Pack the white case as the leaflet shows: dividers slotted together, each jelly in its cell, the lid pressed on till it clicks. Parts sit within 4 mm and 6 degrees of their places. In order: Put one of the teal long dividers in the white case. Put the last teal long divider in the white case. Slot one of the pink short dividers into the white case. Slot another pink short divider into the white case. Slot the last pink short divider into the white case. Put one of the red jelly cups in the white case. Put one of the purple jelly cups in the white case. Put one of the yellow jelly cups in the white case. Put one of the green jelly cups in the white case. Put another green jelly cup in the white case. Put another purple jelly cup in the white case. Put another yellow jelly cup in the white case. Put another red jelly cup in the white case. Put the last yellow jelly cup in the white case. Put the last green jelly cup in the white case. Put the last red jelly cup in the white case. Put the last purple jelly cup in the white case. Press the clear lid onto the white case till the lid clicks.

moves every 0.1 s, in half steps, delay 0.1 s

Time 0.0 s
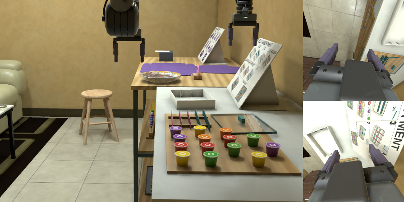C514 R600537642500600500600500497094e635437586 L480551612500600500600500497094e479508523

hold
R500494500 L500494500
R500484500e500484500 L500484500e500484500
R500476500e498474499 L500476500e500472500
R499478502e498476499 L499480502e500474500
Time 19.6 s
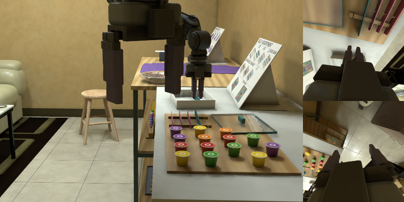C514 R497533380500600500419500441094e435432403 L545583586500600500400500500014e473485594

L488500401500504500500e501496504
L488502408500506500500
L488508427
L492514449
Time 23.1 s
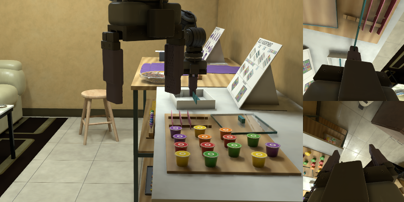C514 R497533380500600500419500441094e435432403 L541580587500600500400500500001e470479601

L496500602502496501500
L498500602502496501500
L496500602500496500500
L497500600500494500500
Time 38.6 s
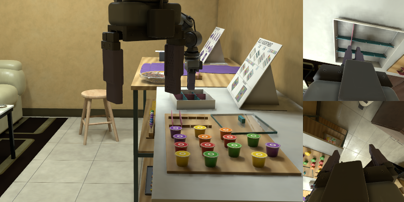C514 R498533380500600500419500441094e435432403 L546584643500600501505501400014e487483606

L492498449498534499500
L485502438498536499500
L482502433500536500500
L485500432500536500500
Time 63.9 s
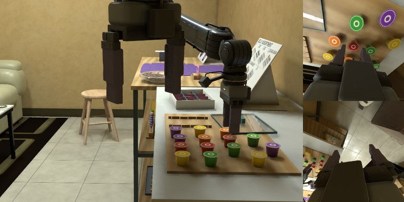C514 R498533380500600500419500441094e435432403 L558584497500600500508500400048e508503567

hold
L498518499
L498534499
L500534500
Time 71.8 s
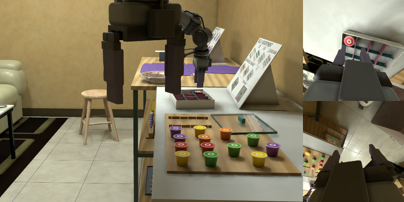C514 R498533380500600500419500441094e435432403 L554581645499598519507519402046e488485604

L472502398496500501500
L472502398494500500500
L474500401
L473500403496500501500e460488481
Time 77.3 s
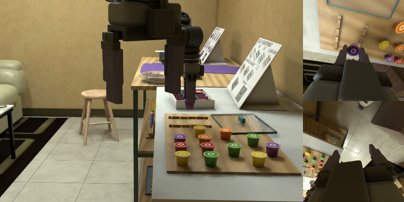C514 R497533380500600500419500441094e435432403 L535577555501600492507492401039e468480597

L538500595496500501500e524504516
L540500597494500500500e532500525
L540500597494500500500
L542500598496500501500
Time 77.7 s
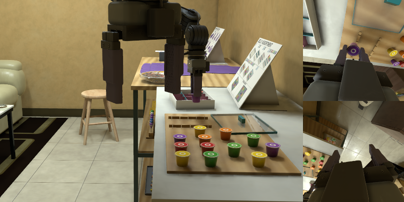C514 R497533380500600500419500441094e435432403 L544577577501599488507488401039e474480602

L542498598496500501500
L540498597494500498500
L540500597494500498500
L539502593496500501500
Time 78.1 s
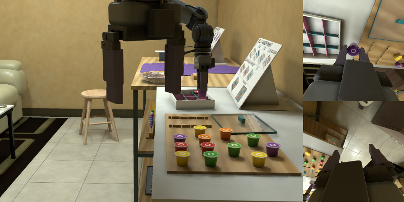C514 R498533380500600500419500441094e435432403 L553577599501599483507483402039e484478611

L533506572497500501500
L520512549498500499500
L509514524
L502514507
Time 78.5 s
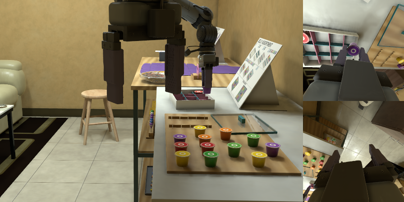C514 R498533380500600500419500441094e435432403 L559578614501598480507480402039e494476617

L500510500
L500506500
hold
hold
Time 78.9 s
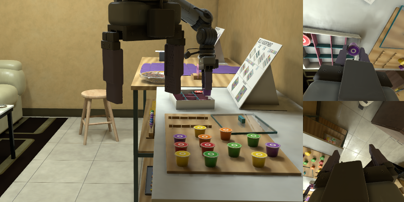C514 R497533380500600500419500441094e435432403 L560580616502598480507480402039e496476617

hold
L498516499
L496532501
L496536499
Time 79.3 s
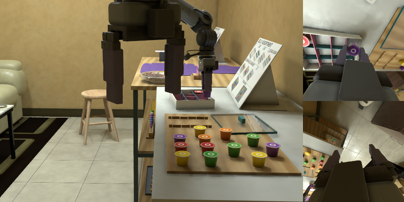C514 R498533380500600500419500441094e435432403 L559582616502598480507480402039e496477617

L500534500500500500500
L500528500
L500520500
L500510500
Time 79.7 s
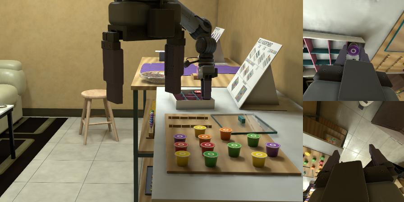C514 R498533380500600500419500441094e435432403 L559590616501598480507480402039e499479615

hold
hold
hold
L500502500500500500510
L500502500500500500507
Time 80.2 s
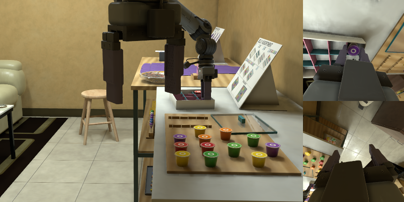C514 R498533380500600500419500441094e435432403 L559591616501598480507480402039e500480615

hold
hold
hold
hold
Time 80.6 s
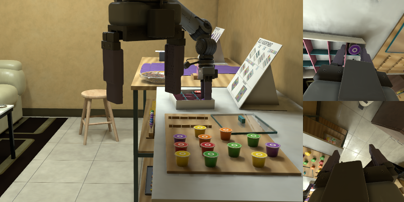C514 R498533380500600500419500441094e435432403 L559591616501598480507480402047e500480615

L497500501500500500500
hold
hold
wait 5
L498502499
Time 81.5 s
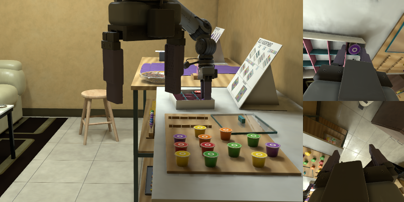C514 R498533380500600500419500441094e435432403 L559591616502598480507480402046e500480615

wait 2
L498472499
L496446492500500500503
L492448461502500501500
L485466424504500501500
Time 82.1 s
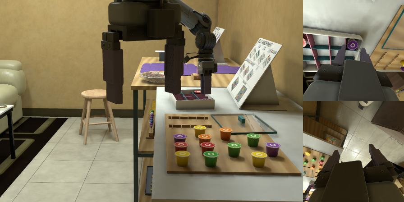C514 R498533380500600500419500441094e435432403 L558583615501598481507481402046e496477616

L480484401506500500500
L478496394506500500500e456522460
L478500394504500499500e464524457
L478500394504500499500e469522458
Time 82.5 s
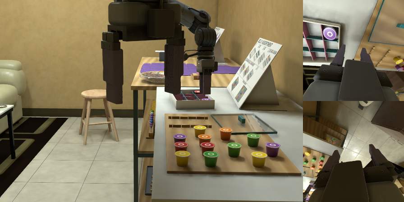C514 R497533380500600500419500441094e435432403 L554580593501599485508485401049e486480610

L478500394506500500500
L478500394506500500500
L477500396506500502500
L477500396506500502500
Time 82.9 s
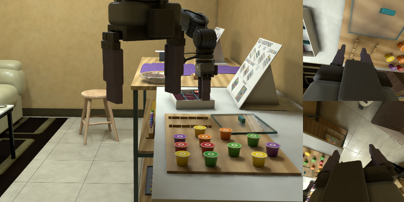C514 R498533380500600500419500441094e435432403 L549580569501599490508490401049e480484601

L479500396506500500500
L478500394506500500500
L478500394506500500500
L478500394504500499500
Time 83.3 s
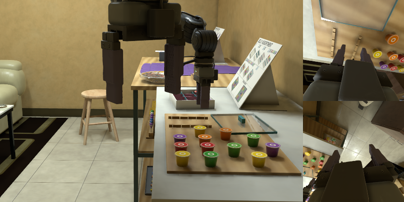C514 R497533380500600500419500441094e435432403 L544580545500600495508495400049e478488594

L479500398506502500500
L479502405506500500500
L483512423504500501500
L487520449502500501500
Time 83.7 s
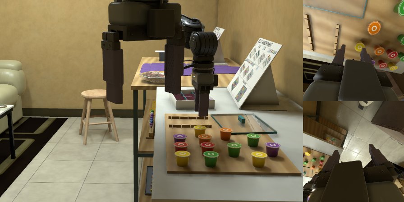C514 R498533380500600500419500441094e435432403 L541580526500600499508499400049e489493592

L495520475
L500514494
hold
hold
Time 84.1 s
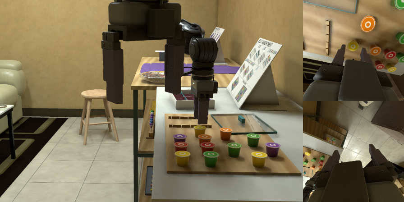C514 R498533380500600500419500441094e435432403 L539584519500600500508500400049e495496590

hold
L498516499
L496532499
L498532499
L500526500
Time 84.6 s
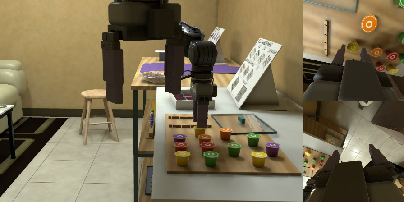C514 R497533380500600500419500441094e435432403 L539588518500600500508500400049e497496589

L500514500
hold
hold
L500500500500500500489
hold
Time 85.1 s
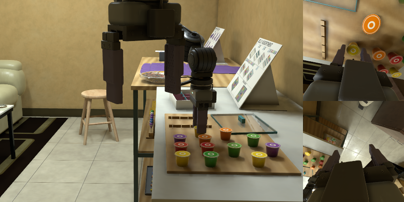C514 R498533380500600500419500441094e435432403 L539591519500600500507500400049e498497588

hold
hold
hold
hold
L500500500500500500497
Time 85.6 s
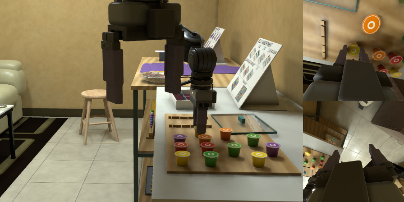C514 R498533380500600500419500441094e435432403 L539591518500600500507500400039e498497588

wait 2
L500474500500500500496e497494510
L501448504500500500509
L505436523
L507440544
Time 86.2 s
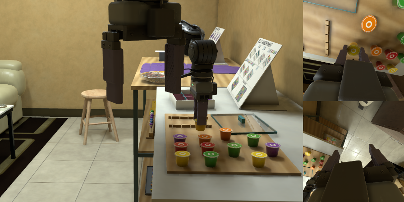C514 R498533380500600500419500441094e435432403 L539584519500600500507500400039e496495590

L510462571
L514488591
L516500600
L517502602e453480501
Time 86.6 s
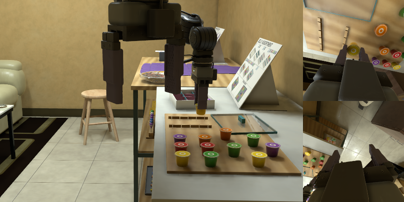C514 R497533380500600500419500441094e435432403 L541577536500600500507500400039e483490593

L516500600e465484499
L516500600
L516502600
L518500600
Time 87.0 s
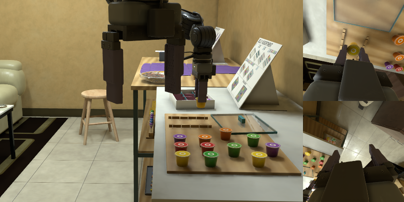C514 R497533380500600500419500441094e435432403 L545577559500600500507500400039e474486592

L518498599
L516500598
L518500600
L518500600e524486544
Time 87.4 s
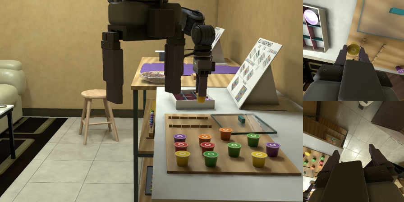C514 R497533380500600500419500441094e435432403 L548577581500600500507500400039e474485595

L518500599
L516500600
L516500600
L516500600
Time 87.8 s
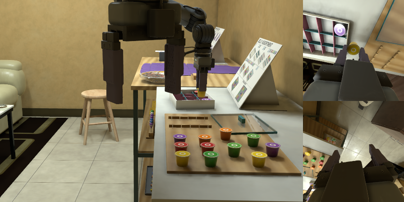C514 R498533380500600500419500441094e435432403 L552577604500600500507500400039e480482604

L518498599
L516498598
L516500598
L516502594
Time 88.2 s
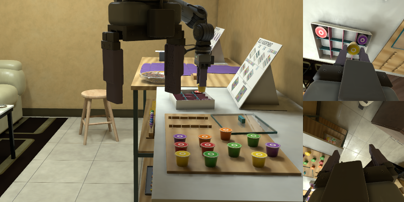C514 R498533380500600500419500441094e435432403 L555577623500600500508500400039e487478612

L513506576
L508512551
L505514525
L500512506
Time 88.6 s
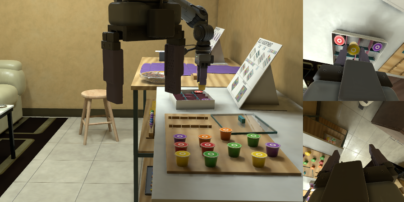C514 R498533380500600500419500441094e435432403 L557579641500600500508500400039e495475618

L500510500
L500506500
hold
hold
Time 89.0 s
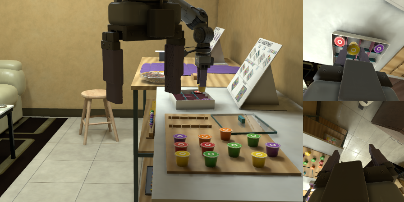C514 R498533380500600500419500441094e435432403 L558581641500600500508500400039e496476618

L496516499
L494534498
L496540499
L500538500
